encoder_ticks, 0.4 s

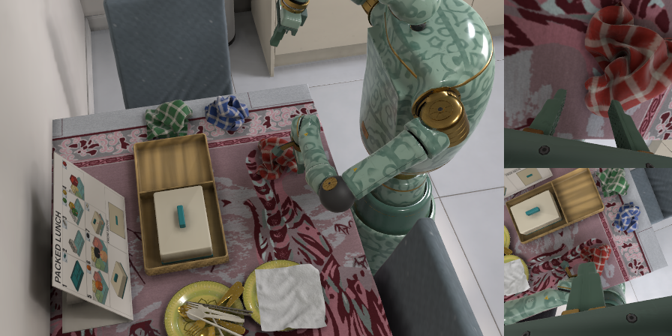R joints 128 26 -81 108 -122 129 46, 412 -88 512, 34 -6 -94, -17 -99 0, 0. L joints 71 18 -101 106 83 -79 116, 345 -17 73, 1 -21 -98, 0 -98 21, 56. Torso joints 347. Base. Camera 697 1174 1629, -10 -61 -79, -98 19 -1
3509,2348,1124,3278,662,3520,2575,0,2860,2249,894,3255,2987,1144,3373,56,347,0,0,2048

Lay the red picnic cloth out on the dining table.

3508,2349,1124,3278,662,3519,2575,0,2860,2158,855,3157,3026,1080,3409,56,347,0,0,2048
